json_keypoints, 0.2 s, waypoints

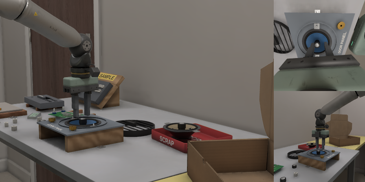R 425 18 95, 0 0 -100, -100 -9 0, 34. Camera -320 -1270 408, 60 79 -16, 80 -60 0
{"arm": {"points": [425.0, 18.2, 215.4, 451.9, 21.0, 95.4, 398.4, 15.9, 95.4]}}

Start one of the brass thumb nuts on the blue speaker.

{"arm": {"points": [400.6, -3.7, 220.0, 425.0, 7.5, 100.1, 376.1, -14.6, 100.0]}}
